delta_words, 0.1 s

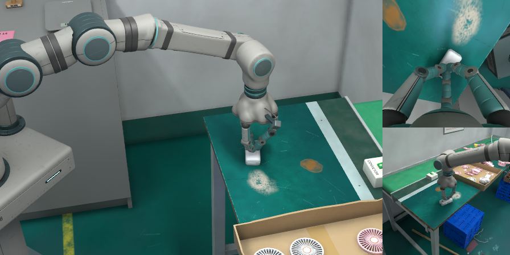R 144 1157 1399, 1 100 1, -100 1 3, 0, tips 0 -8 179, 8 4 179, -6 4 179. Camera 1201, -2 61 79, 100 3 0

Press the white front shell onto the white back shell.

R left 13 down 15 near 2 tipleft 1t500511494i486492491m514491491
